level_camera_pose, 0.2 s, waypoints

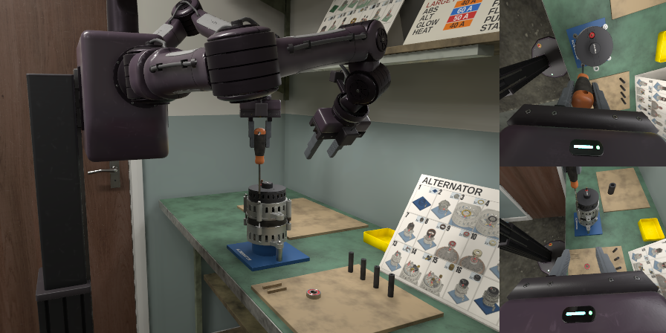R 158 128 927, -29 71 65, 91 0 41, 50. L 28 138 1180, 0 100 0, 100 0 7, 33. Base. Camera 494, 0 17 99, 100 0 0
R539532482471571565591500541050 L507534545500600500600500507033 B500500500

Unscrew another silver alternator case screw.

R539532482472571565591500541050 L507535545500600500592500461023
